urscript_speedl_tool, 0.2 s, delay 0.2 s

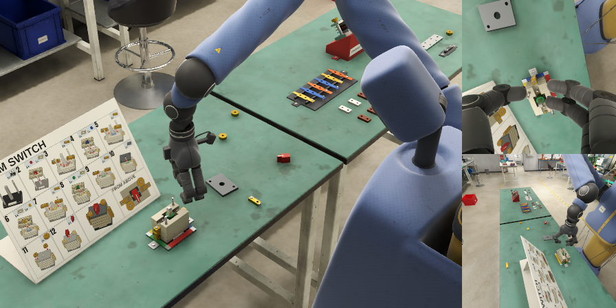R -114 1114 1269, 2 100 0, 40 -1 -91, 30, tips 0 -31 158, 15 22 160, -15 21 160. Base. Camera 1236, 0 62 79, 100 0 0

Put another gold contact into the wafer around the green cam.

speedl(in_tool([0.206, -0.141, 0.079, -0.01, -0.02, 1.91]), a=5)
rq_move(222)
set_thumb([0.000, 0.012, 0.001])
set_index([0.000, 0.000, 0.000])
set_middle([0.000, 0.000, 0.000])
set_base([0.000, 0.000, 0.00])
